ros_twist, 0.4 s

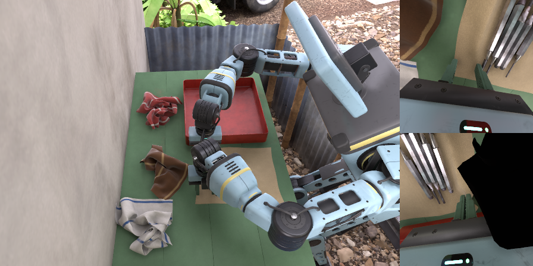R 578 -29 38, 1 1 -100, 100 0 1, 1. L 585 119 17, 0 -1 -100, -100 1 0, 42. Base. Camera 642 735 974, -4 -68 -73, -100 6 0

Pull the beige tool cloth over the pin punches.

right_twist: {linear: {x: 0.000, y: 0.000, z: 0.000}, angular: {x: 0.00, y: 0.00, z: 0.00}}
right_gripper: {position: 0.001}
left_twist: {linear: {x: 0.000, y: 0.000, z: -0.010}, angular: {x: 0.00, y: -0.01, z: 0.00}}
left_gripper: {position: 0.042}
cmd_vel: {linear: {x: 0.000, y: 0.000}, angular: {z: 0.000}}
